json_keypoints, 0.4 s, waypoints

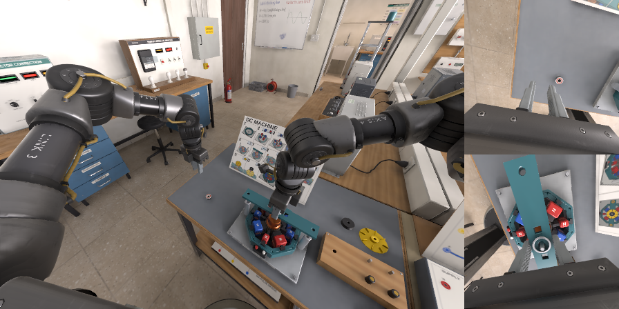R 435 -81 156, 0 1 -100, 91 -41 0, 42. L 581 260 136, 0 0 -100, -41 -91 0, 24. Base. Camera 134 16 631, 75 15 -65, 19 -98 0
{"right": {"points": [434.8, -81.8, 275.6, 407.0, -68.6, 155.6, 463.5, -93.8, 155.7]}, "left": {"points": [581.0, 259.9, 256.4, 571.8, 239.8, 136.4, 590.1, 280.3, 136.5]}, "base": [0.0, 0.0, 0.000]}

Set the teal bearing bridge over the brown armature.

{"right": {"points": [435.1, -81.9, 254.6, 412.1, -70.7, 134.5, 459.4, -91.8, 134.7]}, "left": {"points": [580.9, 259.9, 256.5, 571.7, 239.8, 136.5, 590.0, 280.3, 136.5]}}
